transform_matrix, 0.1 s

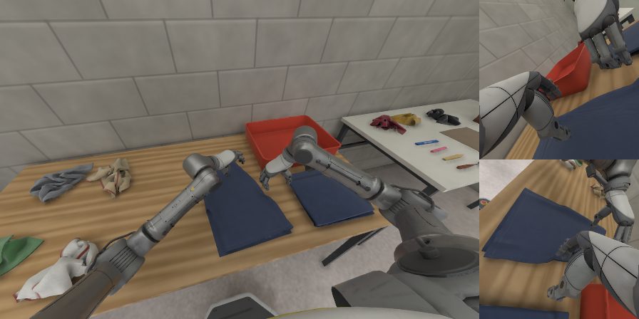R 501 -280 92, -3 -26 -97, 24 94 -26, 72, tips 11 7 134, 25 95 136, 7 95 135, -11 96 131. L 637 -128 92, 28 -30 -91, -48 78 -40, 72, tips 11 -7 134, 25 -95 135, 7 -95 136, -11 -96 132. Base. Head -14 43. Camera 135 -23 631, 71 -18 -69, -25 -97 0
right matrix: -0.971 0.239 -0.028 0.501 0.238 0.936 -0.258 -0.280 -0.035 -0.257 -0.966 0.092; gripper: 0.072; thumb: 0.011 0.007 0.134; index: 0.025 0.095 0.136; middle: 0.007 0.095 0.135; ring: -0.011 0.096 0.131
left matrix: -0.833 -0.477 0.282 0.637 -0.548 0.782 -0.296 -0.128 -0.080 -0.401 -0.913 0.092; gripper: 0.072; thumb: 0.011 -0.007 0.134; index: 0.025 -0.095 0.135; middle: 0.007 -0.095 0.136; ring: -0.011 -0.096 0.132
base: 0.000 0.000 0.000
head: -0.248 0.753

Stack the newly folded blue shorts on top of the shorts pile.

right matrix: -0.924 0.381 -0.041 0.505 0.380 0.898 -0.223 -0.271 -0.049 -0.222 -0.974 0.088; index: 0.025 0.094 0.136
left matrix: -0.768 -0.583 0.264 0.624 -0.639 0.724 -0.260 -0.113 -0.039 -0.369 -0.929 0.089; gripper: 0.073; thumb: 0.011 -0.006 0.134; middle: 0.006 -0.095 0.136
